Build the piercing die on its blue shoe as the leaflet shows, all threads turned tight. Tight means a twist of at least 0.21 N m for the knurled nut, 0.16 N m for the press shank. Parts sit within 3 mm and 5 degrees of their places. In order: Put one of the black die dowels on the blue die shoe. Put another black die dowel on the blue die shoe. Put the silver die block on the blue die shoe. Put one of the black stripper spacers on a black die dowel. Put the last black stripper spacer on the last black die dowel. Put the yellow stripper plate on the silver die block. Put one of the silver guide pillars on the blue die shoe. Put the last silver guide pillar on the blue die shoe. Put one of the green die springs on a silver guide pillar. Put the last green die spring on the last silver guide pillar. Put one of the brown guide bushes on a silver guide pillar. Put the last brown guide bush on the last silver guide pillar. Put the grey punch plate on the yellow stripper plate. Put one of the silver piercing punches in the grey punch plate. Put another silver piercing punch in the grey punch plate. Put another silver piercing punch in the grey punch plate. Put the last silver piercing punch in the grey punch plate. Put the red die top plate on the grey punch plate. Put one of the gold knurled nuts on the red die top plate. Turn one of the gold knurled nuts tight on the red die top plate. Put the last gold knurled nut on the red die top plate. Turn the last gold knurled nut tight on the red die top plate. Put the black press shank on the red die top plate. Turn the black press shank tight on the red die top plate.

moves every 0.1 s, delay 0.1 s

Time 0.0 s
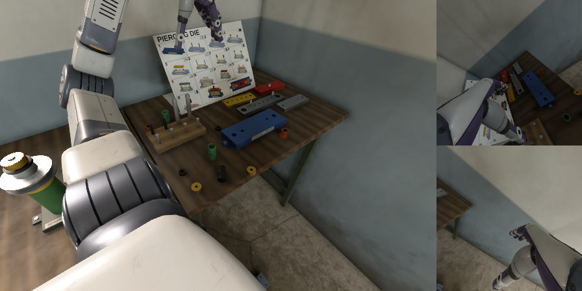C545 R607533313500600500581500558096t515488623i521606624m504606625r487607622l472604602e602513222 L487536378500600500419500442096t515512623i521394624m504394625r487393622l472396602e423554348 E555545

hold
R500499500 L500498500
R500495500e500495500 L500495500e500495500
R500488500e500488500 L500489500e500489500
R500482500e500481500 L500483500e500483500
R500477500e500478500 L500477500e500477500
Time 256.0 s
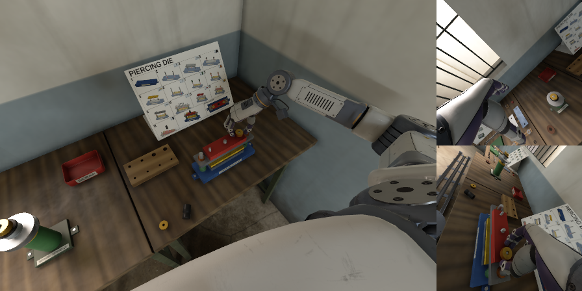C553 R518631363498600502401498490032t515523624i524570626m506570626r490540566l479539560e604583314 L350534247500600500541500409096t515512623i521394624m504394625r487393622l472396602e367552179 E476553

R500500500
Rt500506500i500494500m500494500
R500500500500501500500
R500500500500502500500t500505500i500494500m500494500
R501500500500502500500t500500499i500494500m500494500
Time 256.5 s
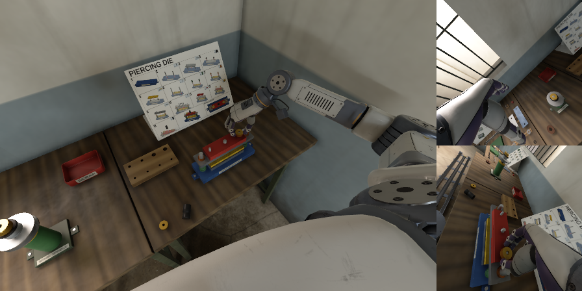C553 R518631363498600502400498491024t515527625i524566626m506566626r490540566l479539560e604583314 L350534247500600500541500409096t515512623i521394624m504394625r487393622l472396602e367552179 E476553

R500500500500502500500t500501499i500498499m500498499
R500500500500502500500t501507499i499497499m500497498l500500499
R501500500500507500500t501513497i499495498m500495497r500500497l500500497
R501500500500515500500t502517496i499493498m500493497
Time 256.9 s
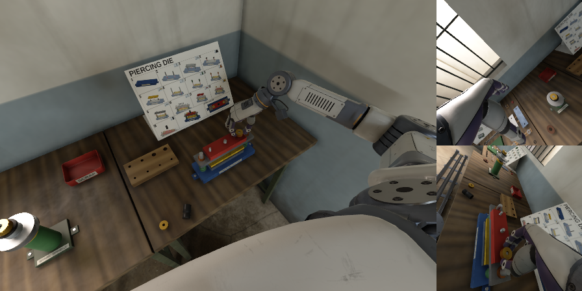C553 R518631363498600502400498494022t515527624i524564625m506563626r490540566l479539560e604583314 L350534247500600500541500409096t515512623i521394624m504394625r487393622l472396602e368552179 E476553

R501500500500527500500t502515496r500500497l501500497
R500500499499538501500i499492498r500500497l501500498
R500500499499546501500l501500498e511506483
R500500499499550501500m499492497r500500497l500500498e504519483
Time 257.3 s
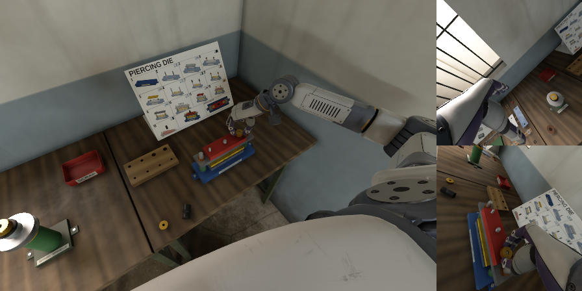C553 R518631363499600502403498525020t514529624i524564626m507563625r490540562l479539556e609580311 L350534247500600500541500409096t515512623i521394624m504394625r487393622l472396602e367552179 E476553

R500501499499551501500
R500500500499552501500t503514496r500501497l500500498
R500500500500552501500
R500500500500553500500l500501498
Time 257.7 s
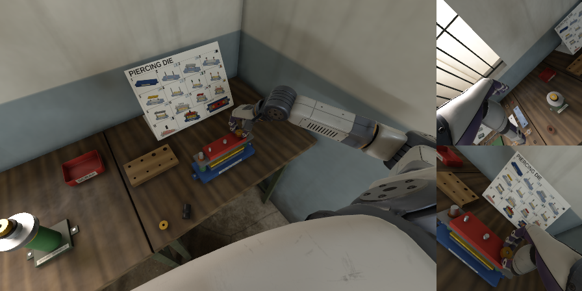C553 R518631363498600501438498579019t514529624i524564626m506563625r490540559l479540554e608588306 L350534247500600500541500409096t515512623i521394624m504394625r487393622l472396602e367552179 E476553

R500500500500549500500t503514496r499501498
R500500500499542500500e463529509
R500499500499530500500
R500499500499516500500m500493497r500502499l500501499
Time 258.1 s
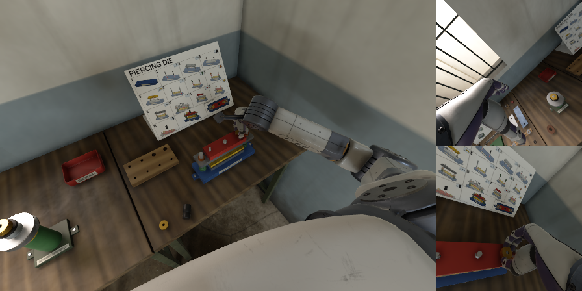C553 R518631363497600502498498600019t515529624i524564626m506563625r490541557l479540552e596602307 L350534247500600500541500409096t515512623i521394624m504394625r487393622l472396602e367552179 E476553

hold
R500500500500501499500
hold
hold
